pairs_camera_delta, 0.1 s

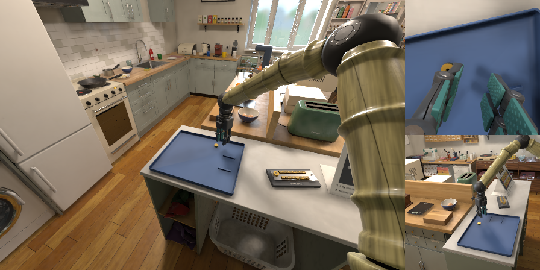R 117 24 893, 1 81 58, 66 43 -62, 36. Base. Camera 1507, 0 -81 -59

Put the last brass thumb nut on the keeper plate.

position x=-18 y=-7 z=+14 rotation rx=+0.0 ry=-3.5 rz=-1.9 | base forward=+0 left=+0 turn_left=+0.0
